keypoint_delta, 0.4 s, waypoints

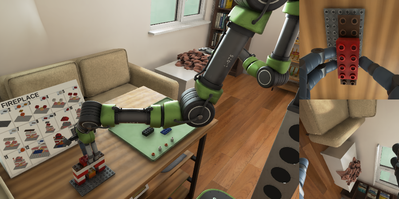R 381 482 1389, -45 50 74, -34 -86 38, 126, tips 0 -75 146, 12 74 147, -12 74 147. L -215 644 653, 3 100 -5, -67 5 74, 31, tips 0 23 143, 12 -26 146, -12 -24 146. Base. Camera 751, 2 50 87, 100 -4 0

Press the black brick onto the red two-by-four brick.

R501500500500500499500500500t500500500i500500500m500500500 L515467519507501514489500482t500506501i500498500m500497500 B500500500
